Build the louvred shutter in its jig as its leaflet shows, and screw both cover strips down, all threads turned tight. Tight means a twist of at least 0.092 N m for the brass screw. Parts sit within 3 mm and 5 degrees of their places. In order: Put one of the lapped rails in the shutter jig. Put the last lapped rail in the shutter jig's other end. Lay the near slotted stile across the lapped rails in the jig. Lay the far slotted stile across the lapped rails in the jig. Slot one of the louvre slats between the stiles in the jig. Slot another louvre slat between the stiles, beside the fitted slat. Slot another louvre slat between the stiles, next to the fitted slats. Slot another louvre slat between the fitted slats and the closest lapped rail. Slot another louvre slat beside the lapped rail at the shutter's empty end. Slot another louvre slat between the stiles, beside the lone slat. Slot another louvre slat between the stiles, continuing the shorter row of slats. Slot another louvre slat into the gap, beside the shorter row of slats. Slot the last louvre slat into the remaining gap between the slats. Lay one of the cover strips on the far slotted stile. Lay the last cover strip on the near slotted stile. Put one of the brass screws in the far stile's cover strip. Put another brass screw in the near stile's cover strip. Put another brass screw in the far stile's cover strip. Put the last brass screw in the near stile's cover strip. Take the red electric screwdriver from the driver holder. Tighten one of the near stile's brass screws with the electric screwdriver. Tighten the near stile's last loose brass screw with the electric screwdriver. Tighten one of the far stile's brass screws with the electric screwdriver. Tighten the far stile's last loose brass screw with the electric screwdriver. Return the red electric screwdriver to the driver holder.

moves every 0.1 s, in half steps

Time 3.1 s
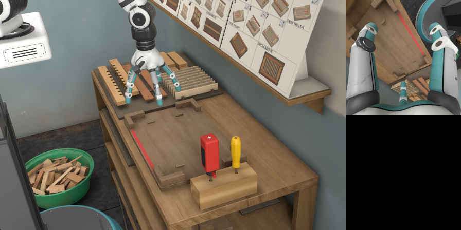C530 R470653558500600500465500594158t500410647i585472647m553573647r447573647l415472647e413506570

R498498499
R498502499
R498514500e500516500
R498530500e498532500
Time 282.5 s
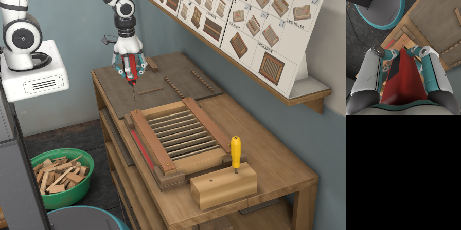C530 R448660609499600500598501518039t500471645i527488646m521519645r493525644l476497644e389517586

R494520512
R500510500
hold
R500496498500500500500m477471476l533509476
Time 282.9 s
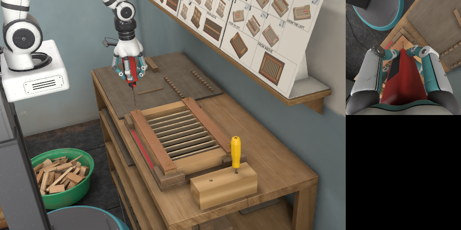C530 R448662610499600501598501518039t500471645i527488646m521519645r493525644l476497644e392518588

hold
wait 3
R499498496
R501500494
hold
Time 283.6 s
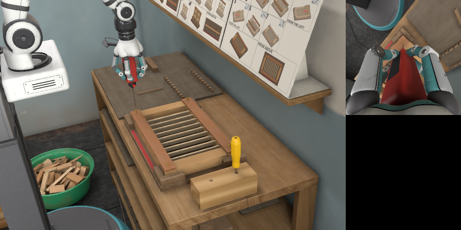C530 R448662610499600500598501518039t500471645i527488646m521519645r493525644l476497644e392518588

hold
hold
R499502496502500501500
R499506496504500501500
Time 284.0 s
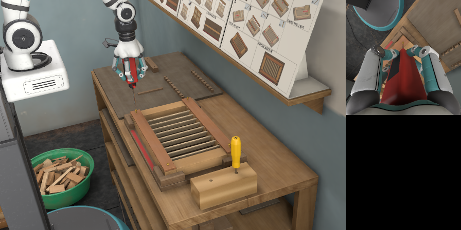C530 R448663610498600501598502518039t500471645i527488646m521519645r493525644l476497644e392518588

R501510494505500503500
R501510494505498503500
hold
hold
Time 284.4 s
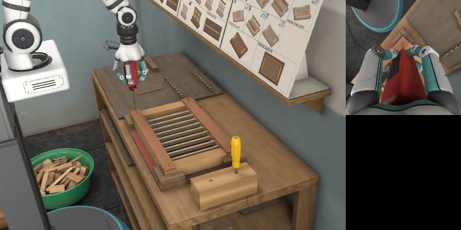C530 R449665609497600504598503518039t500471645i527488646m521519645r493525644l476497644e395519588

hold
hold
hold
R500500498
R500506498t500529484i459513471r516469477l533508476
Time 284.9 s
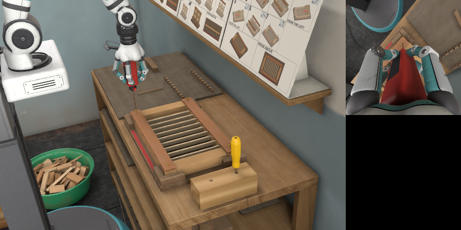C530 R449665609497600504598503518039t500471646i527488646m521519645r493525644l476497644e395519588

R498510499
R498510499500502500500
R498514499
hold
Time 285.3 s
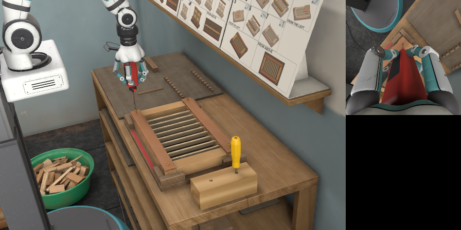C530 R449666609497600504598503518039t500471645i527488646m521519645r493525644l477497644e397520588

Rt500529483i461516471m474473475r514466475l534505476
hold
R497514497
hold
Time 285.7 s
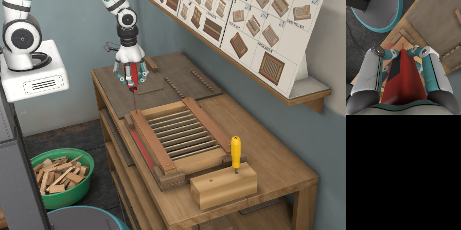C530 R449667609497600504598503518039t500471645i527490646m519520645r492524644l476495644e397520588

hold
hold
R498514499
hold
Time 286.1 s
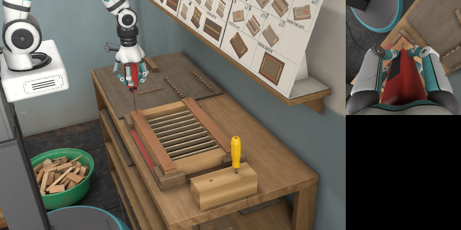C530 R449667609497600504598503518039t500471645i527490646m519520645r492524644l476495644e397520589

hold
hold
R497514497
hold
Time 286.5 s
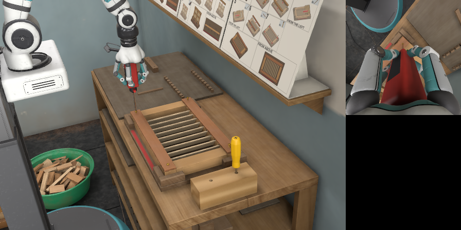C530 R449667609497600504598503518039t500471645i527490646m519520645r492524644l476495644e398520589

hold
R498512499500502500500
R498512499
hold
